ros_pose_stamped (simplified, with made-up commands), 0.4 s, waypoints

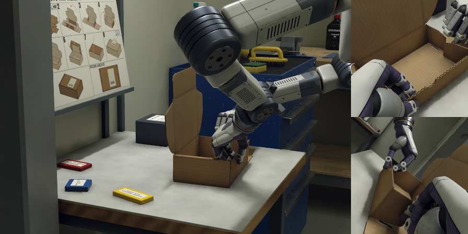R 435 -98 42, 6 57 -82, 1 82 57, 0, tips 21 44 80, 17 48 124, 7 44 75, -10 40 66, -22 39 60. L 370 55 56, -9 -39 -92, -99 17 3, 0, tips 15 -40 124, 21 -53 125, 4 -50 124, -12 -47 121, -28 -49 108. Base. Camera -64 1410 477, 40 -89 -22, -91 -41 1
right_pose: {position: {x: 0.4350, y: -0.0975, z: 0.0424}, orientation: {x: 0.013, y: 0.954, z: 0.298, w: 0.029}}
right_gripper: {position: 0.0000}
right_thumb: {thumb_x: 0.0208, thumb_y: 0.0443, thumb_z: 0.0804}
right_index: {index_x: 0.0172, index_y: 0.0475, index_z: 0.1244}
right_middle: {middle_x: 0.0068, middle_y: 0.0437, middle_z: 0.0748}
right_ring: {ring_x: -0.0098, ring_y: 0.0400, ring_z: 0.0662}
right_little: {little_x: -0.0221, little_y: 0.0388, little_z: 0.0600}
left_pose: {position: {x: 0.3699, y: 0.0547, z: 0.0555}, orientation: {x: 0.634, y: -0.746, z: 0.123, w: 0.165}}
left_gripper: {position: 0.0000}
left_thumb: {thumb_x: 0.0147, thumb_y: -0.0396, thumb_z: 0.1239}
left_index: {index_x: 0.0206, index_y: -0.0533, index_z: 0.1248}
left_middle: {middle_x: 0.0038, middle_y: -0.0501, middle_z: 0.1242}
left_ring: {ring_x: -0.0124, ring_y: -0.0468, ring_z: 0.1211}
left_little: {little_x: -0.0278, little_y: -0.0493, little_z: 0.1084}
base: {forward: 0.0000, left: 0.0000, turn_left: 0.000}

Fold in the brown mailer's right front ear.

right_pose: {position: {x: 0.4172, y: -0.0608, z: 0.0420}, orientation: {x: -0.134, y: 0.959, z: 0.249, w: -0.010}}
right_thumb: {thumb_x: 0.0213, thumb_y: 0.0446, thumb_z: 0.0801}
right_index: {index_x: 0.0171, index_y: 0.0474, index_z: 0.1247}
right_middle: {middle_x: 0.0068, middle_y: 0.0438, middle_z: 0.0749}
right_ring: {ring_x: -0.0105, ring_y: 0.0403, ring_z: 0.0672}
right_little: {little_x: -0.0219, little_y: 0.0383, little_z: 0.0603}
left_pose: {position: {x: 0.3683, y: 0.0561, z: 0.0504}, orientation: {x: 0.631, y: -0.747, z: 0.124, w: 0.167}}
left_thumb: {thumb_x: 0.0128, thumb_y: -0.0651, thumb_z: 0.1119}
left_index: {index_x: 0.0204, index_y: -0.0400, index_z: 0.1189}
left_middle: {middle_x: 0.0045, middle_y: -0.0413, middle_z: 0.1193}
left_ring: {ring_x: -0.0118, ring_y: -0.0443, ring_z: 0.1196}
left_little: {little_x: -0.0308, little_y: -0.0485, little_z: 0.1082}
base: {forward: 0.0000, left: 0.0001, turn_left: 0.000}
